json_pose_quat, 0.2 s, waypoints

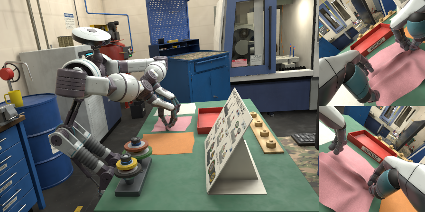R 582 -294 32, 0 1 -100, 100 1 0, 0, tips 18 50 152, 30 66 154, 6 68 154. L 581 -109 45, 0 0 -100, -97 24 -1, 63, tips 21 -17 153, 30 -99 155, 6 -99 155. Base. Camera 668 -1687 546, -9 96 -28, 99 6 -11
{"right": {"position": [0.582, -0.294, 0.032], "rotation": [0.001, -0.705, -0.709, -0.003], "gripper": 0.000, "thumb": [0.018, 0.050, 0.152], "index": [0.030, 0.066, 0.154], "middle": [0.006, 0.068, 0.154]}, "left": {"position": [0.581, -0.109, 0.045], "rotation": [0.000, -0.618, 0.786, -0.003], "gripper": 0.063, "thumb": [0.021, -0.017, 0.153], "index": [0.030, -0.099, 0.155], "middle": [0.006, -0.099, 0.155]}, "base": [0.000, 0.000, 0.000]}

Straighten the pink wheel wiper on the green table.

{"right": {"position": [0.582, -0.294, 0.028], "thumb": [0.023, 0.062, 0.148], "index": [0.029, 0.058, 0.151], "middle": [0.006, 0.062, 0.151]}, "left": {"position": [0.582, -0.109, 0.034], "rotation": [0.000, -0.615, 0.788, -0.003], "thumb": [0.021, -0.016, 0.154], "index": [0.030, -0.100, 0.155]}}
